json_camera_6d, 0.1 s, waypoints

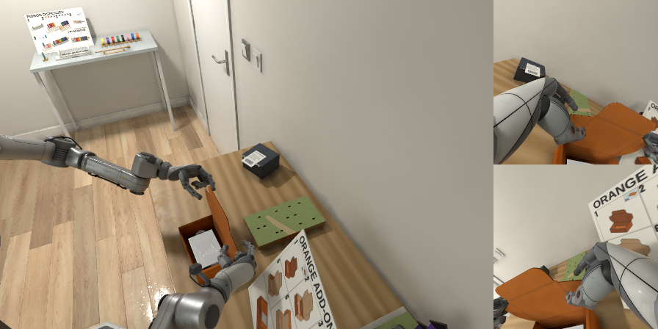R -32 231 878, -16 -32 94, 98 -15 11, 22, tips 14 24 134, 16 78 136, 7 47 80, -11 43 71. L -139 91 1045, 62 72 -30, -76 45 -47, 23, tips 14 -24 134, 17 -78 135, 7 -47 80, -11 -44 71. Base. Camera 908, -4 -75 -66
{"right": {"position": [-0.032, 0.231, 0.878], "rotation": [-0.107, -0.937, -0.334, 0.982, -0.152, 0.114], "gripper": 0.022, "thumb": [0.014, 0.024, 0.134], "index": [0.016, 0.078, 0.136], "middle": [0.007, 0.047, 0.080], "ring": [-0.011, 0.043, 0.071]}, "left": {"position": [-0.139, 0.091, 1.045], "rotation": [0.205, -0.519, -0.830, -0.756, 0.453, -0.471], "gripper": 0.023, "thumb": [0.014, -0.024, 0.134], "index": [0.017, -0.078, 0.135], "middle": [0.007, -0.047, 0.080], "ring": [-0.011, -0.044, 0.071]}, "base": [0.000, 0.000, 0.000]}

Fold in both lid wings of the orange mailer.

{"right": {"position": [-0.032, 0.232, 0.879], "rotation": [-0.107, -0.937, -0.334, 0.982, -0.152, 0.113], "gripper": 0.012, "thumb": [0.016, 0.031, 0.134], "index": [0.016, 0.069, 0.136], "middle": [0.007, 0.047, 0.080], "ring": [-0.011, 0.044, 0.070]}, "left": {"position": [-0.139, 0.091, 1.045], "rotation": [0.206, -0.519, -0.830, -0.756, 0.454, -0.471], "gripper": 0.013, "thumb": [0.016, -0.032, 0.134], "index": [0.017, -0.073, 0.135], "middle": [0.006, -0.047, 0.080], "ring": [-0.011, -0.044, 0.071]}, "base": [-0.001, -0.001, 0.000]}
